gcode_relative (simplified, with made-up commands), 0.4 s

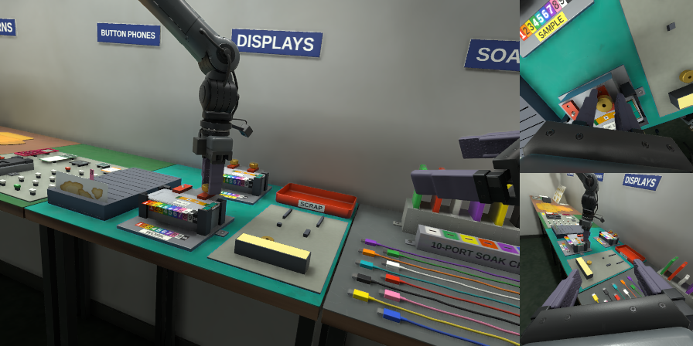R 173 -88 250, 69 68 -26, 72 -58 38, 94. L 405 327 81, 0 1 -100, -68 -73 0, 33. Base. Camera -270 28 316, 93 26 -25, 29 -95 10

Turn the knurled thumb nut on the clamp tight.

T2 G91 G1 X-10.6 Y22.0 Z-0.2 A0.0 B0.0 C0.0 S32.6
